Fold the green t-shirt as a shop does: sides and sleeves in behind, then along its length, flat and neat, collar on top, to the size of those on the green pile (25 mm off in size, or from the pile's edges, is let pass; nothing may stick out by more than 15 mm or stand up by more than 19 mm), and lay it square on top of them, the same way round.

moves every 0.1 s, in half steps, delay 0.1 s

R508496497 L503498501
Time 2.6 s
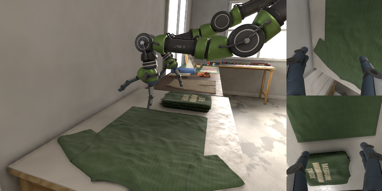C516 R540557531500600500406500535126t500425646i512574647m488574647e603471517 L493557449455588517582548469126t500575645i512426647m488426647e585496414

B503503500
B512511500
B523521500
L494504494 B532529500
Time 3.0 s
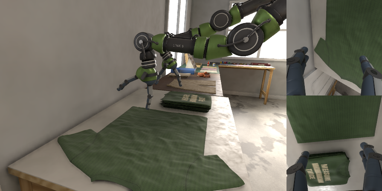C516 R538557530500600500406500535126t500425646i512574647m488574647e600470516 L490556448455588517582548469126t500575645i512426647m488426647e582496414

B537533500
L493504493 B539534500
B535531500
B527524500
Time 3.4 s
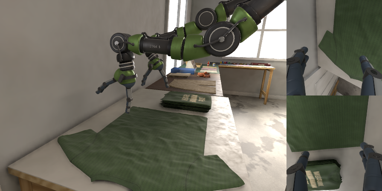C516 R515558522501600500406501535126t500425646i512574647m488574647e580469508 L467558440456588517582547469126t500575645i512426647m488426647e563495406

B516515500
hold
hold
hold
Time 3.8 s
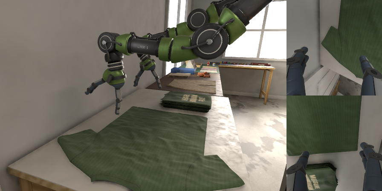C516 R508558519501600500406501535126t500425646i512574647m488574647e571471504 L461557437456588517582548469126t500575645i512426647m488426647e554497402

hold
hold
hold
hold
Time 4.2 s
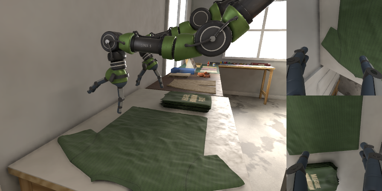C516 R510557519500600500406500535126t500425646i512574647m488574647e571470505 L462557437455588517582548469126t500575645i512426647m488426647e553496402

hold
hold
hold
hold
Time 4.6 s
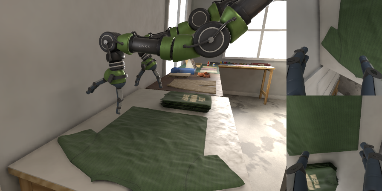C516 R509557519500600500406500535126t500425646i512574647m488574647e571470504 L461557437455588517582548469126t500575645i512426647m488426647e553496402

hold
R506498498e497494502 L502502499
R506508498e497504502 L502510499e494506502
R508522497e497522502 L503524498e494522502
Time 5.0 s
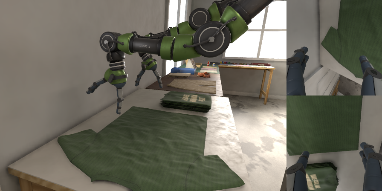C516 R509558519500600500406500535126t500425646i512574647m488574647e571470504 L461557437455588517582548469126t500575645i512426647m488426647e553496402

R508540497e492524503 L504542500e494536502
R508554497e488526503 L504556500e494544502
R506558498e489532502 L503562501e492546503
R508558497e496544500 L502560499e492548503
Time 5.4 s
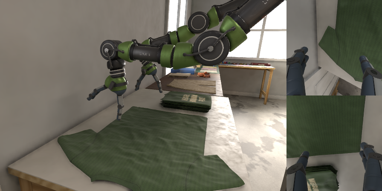C516 R509566519500600500406500535126t500425646i512574647m488574647e570474505 L462565437455588517582548469126t500575645i512426647m488426647e553502402

R506554498e498552501 L502554499e494548502
R508552497e500554500 L502552499e494548502
R509546499e503558501 L504546500e494548502
R509532499e511570498 L504534500e494544502
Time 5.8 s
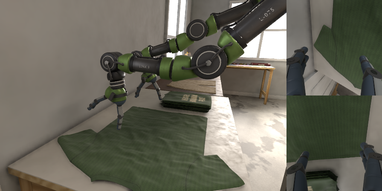C516 R509576519500600500406500535126t500425646i512574647m488574647e569483505 L461576437455588517582548469126t500575645i512426647m488426647e553512402

Re511550498 L503518501e494524502
R508502497 Le494506502
L502498499
hold
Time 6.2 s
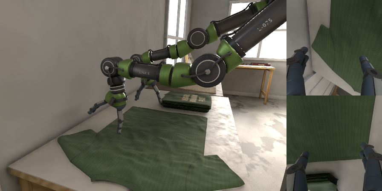C516 R509580519500600500406500535126t500425646i512574647m488574647e571492504 L461579437455588517582548469126t500575645i512426647m488426647e553518402

hold
hold
R505500497498496504500t500505500i500495500m500495500 L508500502501504502500t500495500i500505500m500505500
R502504496497492507500t500512500i500488500m500488500 L514500503499508503500t500488500i500512500m500512500
R501510494493486512500 L523500506500514504500t500488500i500512500m500512500
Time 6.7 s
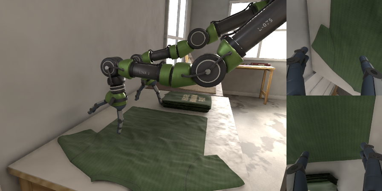C516 R509580519500600500406500535126t500426646i512573647m488573647e571493504 L461579437455588517582548469126t500574646i512427647m488427647e554519402

R500514493491482515500t500511499i500490499m500490499 L530498506500520504500t500489500i500511500m500511500
R501518490490476521500t500511500i500489500m500489500 L539498508500526507500t500489500i500511500m500511500
R501520487489472524500t500511500i500489500m500489500 L547500510500532507500t500489500i500511500m500511500
R506520484489468526500t500512500i500488500m500488500 L553500511498534508500t500489500i500511500m500511500
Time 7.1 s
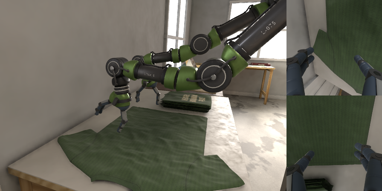C516 R508582518492599494403493525100t500441646i512558647m488558647e576501504 L466579438455586522576550460100t500559646i512442647m488442647e559523401

R508518483489466526500t500511500i500489500m500489500 L556500509498536508500t500489500i500511500m500511500
R510516482490464525500t500511500i500488500m500488500 L559500507498536508500t500489500i500511500m500511500
R511512483490464525500t500512500i500488500m500488500 L560502504498536508500t500489500i500511500m500511500
R515510483492462524500t500512500i500488500m500488500 L562502503498536508500t500489500i500512500m500512500
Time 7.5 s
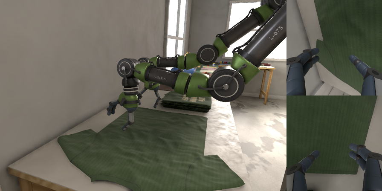C516 R508586515478596484402479506072t500455646i512544647m488544647e585513502 L475579440457584531563553444073t500546646i512456647m488456647e568530399

R520508482492462524500t500512500i500488500m500488500 L563502502498536508500t500488500i500512500m500512500
R523506480494462523500t500504499i500497499m500497499 L567502500495536508500t500497499i500503499m500503499
R526506481495462522500t500515496i500488497m500488497 L567502497495536508500t500485497i500512498m500512498
R530504480497460521500t500503500i500498500m500498500 L568502494495536508500t500497500i500502500m500502500
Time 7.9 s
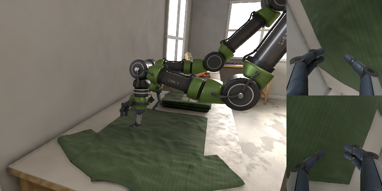C516 R510588511469591473408465485047t500468646i512532647m488532647e594522500 L486580441460583540546555431048t500533646i512468647m488468647e579535395

R533502481497460521500t500514497i500489498m500489498 L569502493495538508500t500486497i500511498m500511498
R537500483499460520500t500497502i500501502m500501502 L570504490494538506500t500502501i500500501m500500501
R540500484499460520500i500501501m500501501 L572504489494538506500
R544500483501460521500 L572504486493536507500
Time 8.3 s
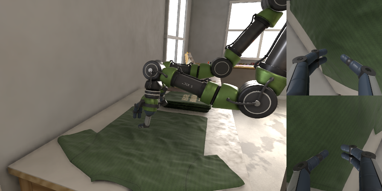C516 R516588508466587463419453464029t500478644i512524645m488524645e604528497 L499580440466583545527555421031t500523644i512475645m488475645e589539391

R546500482503458519500 L573504484493536507500
R548500483505458518500 L573504481492538505500
R551500483504458517500 L574504478492538505500
R554500484505458516500 L574504478492538505500
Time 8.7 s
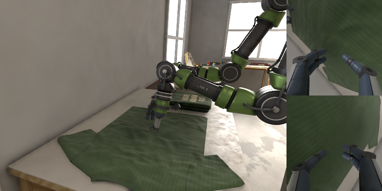C516 R523588505466583456437445445039t500472646i512527647m488527647e614534495 L512581438474583548506551414039t500529645i512473647m488473647e600542386

R555500486505458516500 L573506477490538507500
R559500488507458515500 L574506474490538507500
R562500489509458513500 L572506472490538507500
R563498490511458514500 L572504468489536505500
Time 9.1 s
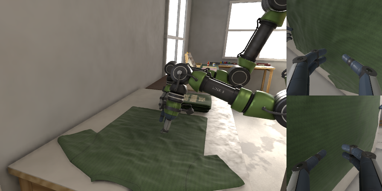C516 R533588502471581450459442430039t500472646i512527647m488527647e625538492 L525582434482586549483546413039t500529645i512473647m488473647e612543380

R563498490511458514500 L571504466487536506500
R564500492513458513500 L570506464487538506500
R565500494512458511500 L569508463487538506500
R567500497514458510500 L569508463487538506500
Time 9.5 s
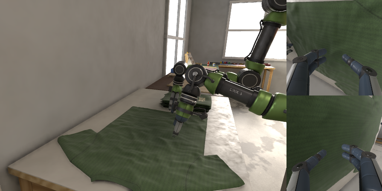C516 R544588501477583449484445418039t500472646i512527647m488527647e636541488 L537584428490589545462538416039t500529645i512473647m488473647e623542374

R568500499515458509500 L568506461487538506500
R567502500518458510500 L565506458485538507500
R567502500520458509500 L563508457484536505500
R566502503520458509500 L562508455484536505500
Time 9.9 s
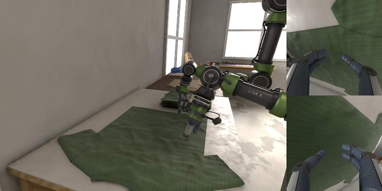C516 R556589501485586452510453412039t500472646i512527647m488527647e647543485 L549585421497592539442530425039t500529645i512473647m488473647e634540366

R567502504522460507500 L559508455484536505500
R566502507522460507500 L555508452483538506500
R566502510523460506500 L554508451483538506500
R564502511525460505500 L553510449483536506500
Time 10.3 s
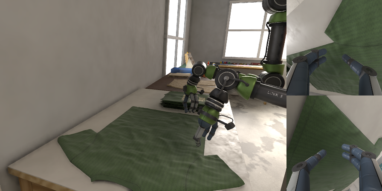C516 R568589502492592460534465413039t500472646i512527647m488527647e660543480 L560587413501595530425521437039t500529645i512473647m488473647e644535359

R563502512524462504500 L551510450483536506500
R562504515525462503500 L547510451481536508500
R560504516528462503500 L544510450481536508500
R559504517528464503500 L539510451481536508500
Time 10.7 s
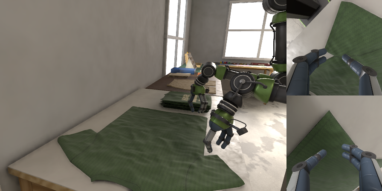C516 R579590504497596473556479419039t500472646i512527647m488527647e671541476 L569589404503598519412511454039t500529645i512473647m488473647e652529351

R557504518528466503500 L538510452480534506500
R550504518526470500500 L531510456483532506500
R541504516523474499500 L525510462484526505500
R529502512519480500500 L518508472489520505500
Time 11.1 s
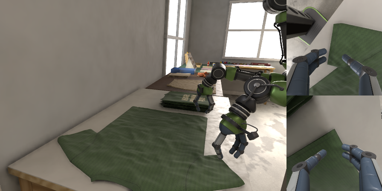C516 R589591508500600490572493431039t500472646i512527647m488527647e683537472 L576590395502600506404503473039t500529645i512473647m488473647e659522344

R523504509513484501500 L513506480492514503500
L507502488494508502500
R505502504503496501500
L500500500
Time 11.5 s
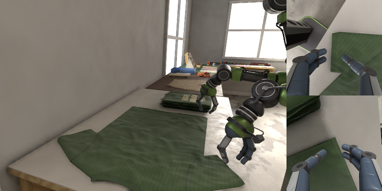C516 R594591510500600499579499439039t500472646i512527647m488527647e688534469 L578591390500600500401500483039t500529645i512473647m488473647e662519341

hold
hold
R497504502 L496504498
R492510503 L492510495
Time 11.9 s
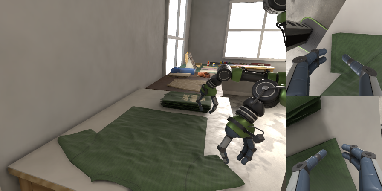C516 R594591510500600500579500439039t500472646i512527647m488527647e688534469 L578592390500600500401500483039t500529645i512473647m488473647e661519340

R489518505 L486518493
R485522507 L483522492500498500500
R487524509 L482524490500496500500
R487524509 L485524491
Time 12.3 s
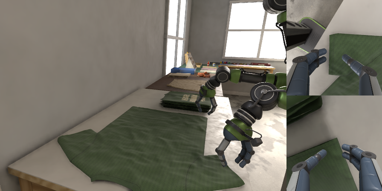C516 R592594511500600500579500439039t500472646i512527647m488527647e687535470 L576594389500600500401500483039t500529645i512473647m488473647e664520346

R490524507 L487522492500496500500
R492522503 L491520494
R494520502 L493518497
R497518502 L496518498
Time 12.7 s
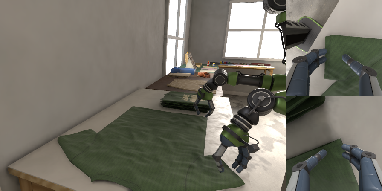C516 R590598512500600499579500439039t500472646i512527647m488527647e684536470 L574598388500600500402500481039t500529645i512473647m488473647e665522352

R498516501 L497518499
R500516500 L500516500
R500514500 L500514500
R500510500 L500508500
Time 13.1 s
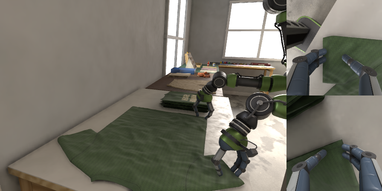C516 R590601512500600500579500439039t500472646i512527647m488527647e683537471 L573602388500600500402500481039t500529645i512473647m488473647e664523353

hold
L500502500
Rt500499500
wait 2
R500502500 L500504500
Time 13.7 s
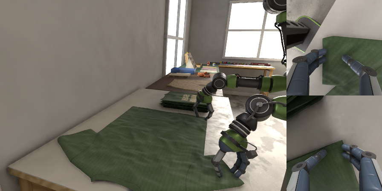C516 R590603512500600500579500439039t500471645i512527647m488527647e683537471 L573603388500600500402500481039t500529645i512473647m488472647e664523353

R500504500 L500506500
R500508500 L500508500
R500508500t500499500 L500510500i500499500m500499500
R500508500
hold
Ri500501500m500501500
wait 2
Rt500504500i500496500m500496500 Lt500495501i500504501m500504501
Lt500495500
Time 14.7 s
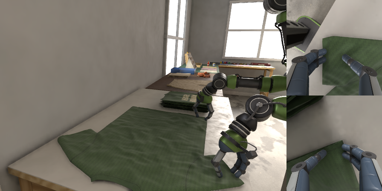C516 R590603512499600500579500439039t500471645i512527646m488527646e683537471 L573603388500600500402500481039t500529645i512472646m488472646e664523354

Ri500496500 Lt500495500
Rt500504500i500496500m500496500 Lt500494499i500505500m500505500
Ri500496500m500496500 Lt500495500i500505500m500505500
Rt500504501i500496501 Lt500495500
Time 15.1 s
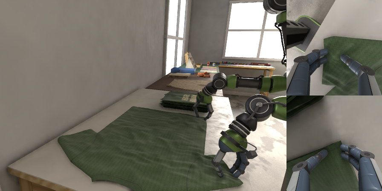C516 R590603512499600500579500439032t500474645i512523646m488524646e683537471 L573603388500600500402500481031t500524646i512476646m488476646e664523353

Ri500496501m500496501 L499508498t500495500i500504500m500504500
Rt500504500i500496500 Lt500495500i500504501m500504501
Rt500505500i500495500m500496500 Lt500495500
Rt500505500i500494500m500495500 Lt500495500i500504501m500504501
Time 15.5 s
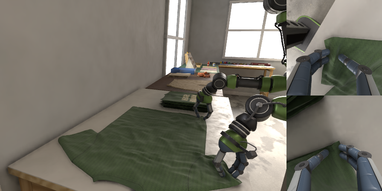C516 R590603512499600500579501439025t500478645i512519647m488520647e683537471 L573603388500600500402500481020t500518645i512481646m488481646e664523354

Rt500504500m500495500 Lt500495500i500504500m500504500
Rt500504500i500495500m500495500 Lt500495500i500504500m500504500
Rt500504500i500495500m500495500 Lt500495500i500504501m500504501
Rt500504500i500495500m500495500 Lt500495500i500504501m500504501
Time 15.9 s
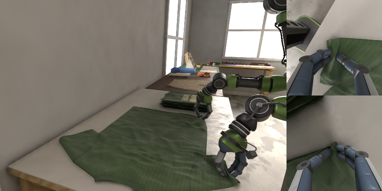C516 R590603512499600500579500439014t500482645i512513647m488515646e683537471 L573603388500600500402500481010t500513646i512486646m488486646e664523354

Rt500504500i500495500m500495500 Lt500495500i500504501m500504501
Rt500504500i500495500m500496500 Lt500494500i500505500m500505500
Ri500495500m500496500 Lt500494500i500505500m500505500
Rt500504500i500495500m500496500 Lt500494499i500505500m500505500
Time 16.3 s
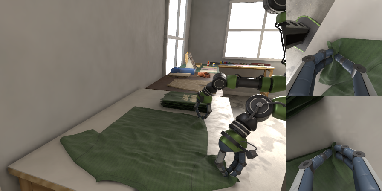C516 R590603512499600500579500439005t500486645i512508647m488509646e683537471 L573603388500600500402500481001t500508646i512490647m488490647e664523353

Rt500499501i500494500m500496501 Lt500499499i500501500m500505500
Rt500499500m500495500 Lt500497498i500502499m500501499
Ri500495499m500495500 Lt500485492i500511495m500510495
Rt500502500i500498499m500499500 Lt500473484i500520490m500519490
